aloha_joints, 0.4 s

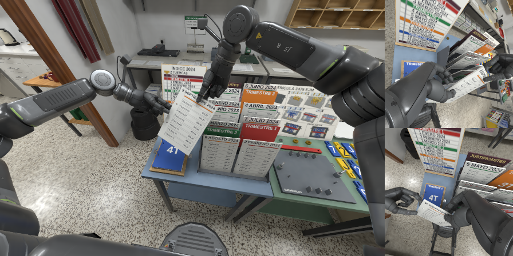R joints 106 16 -83 76 -72 88 -93, 461 43 353, -51 47 -72, 76 -15 -64, 0, tips 14 40 124, 23 53 126, 6 54 125, -10 42 56, -22 41 51. L joints 89 65 -85 101 131 -55 59, 445 157 303, -36 -89 -28, -80 15 58, 21, tips 15 -30 125, 24 -66 125, 7 -65 125, -10 -40 66, -21 -39 60. Torso joints 376. Base. Head 8 45. Camera 74 14 600, 70 10 -71, 14 -99 0
[1.553, 1.134, -1.481, 1.763, 2.290, -0.952, 1.023, 0.21, 0.015, -0.030, 0.125, 0.024, -0.066, 0.125, 0.007, -0.065, 0.125, -0.010, -0.040, 0.066, -0.021, -0.039, 0.060, 1.846, 0.287, -1.447, 1.321, -1.262, 1.542, -1.626, 0.00, 0.014, 0.040, 0.124, 0.023, 0.053, 0.126, 0.006, 0.054, 0.125, -0.010, 0.042, 0.056, -0.022, 0.041, 0.051, 0.376, 0.000, 0.000, 0.000, 0.141, 0.786]

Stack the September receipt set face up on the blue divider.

[1.548, 1.132, -1.487, 1.807, 2.263, -0.911, 1.060, 0.06, 0.015, -0.038, 0.125, 0.024, -0.059, 0.125, 0.007, -0.057, 0.125, -0.010, -0.040, 0.066, -0.021, -0.039, 0.060, 1.846, 0.286, -1.446, 1.319, -1.261, 1.542, -1.627, 0.00, 0.017, 0.061, 0.115, 0.021, 0.042, 0.120, 0.005, 0.045, 0.120, -0.010, 0.041, 0.057, -0.021, 0.041, 0.052, 0.376, 0.000, 0.000, 0.000, 0.140, 0.786]
